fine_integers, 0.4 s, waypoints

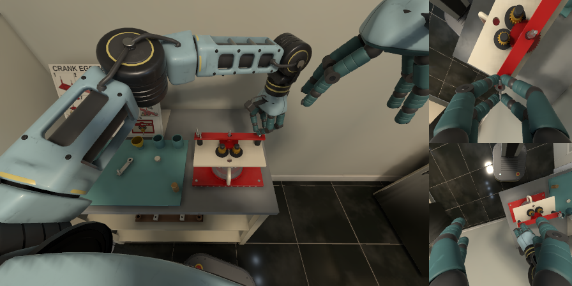R 403 -120 420, 0 0 -100, 0 100 0, 112, tips 19 -66 131, 19 66 131, -19 66 131, -19 -66 131. L 522 -10 202, -4 3 -100, 68 73 0, 0, tips 19 7 131, 19 -8 131, -19 -7 130, -19 7 130. Base. Camera 127 22 586, 60 19 -78, 30 -95 0
40301,-11968,41988,0,-31397,4,11170,1857,-6587,13115,1857,6574,13120,-1857,6573,13120,-1857,-6571,13121,52232,-967,20175,-11341,-28831,-222,0,1871,690,13052,1857,-784,13052,-1857,-734,13020,-1857,722,13043,0,0,0

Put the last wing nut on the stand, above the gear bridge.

40313,-11955,41980,1,-31389,21,11170,1856,-6583,13117,1857,6567,13123,-1857,6567,13123,-1857,-6567,13123,52231,-907,19303,-11341,-28834,-226,0,1864,-304,12572,1857,735,12276,-1857,773,12333,-1857,-761,12304,13,8,1
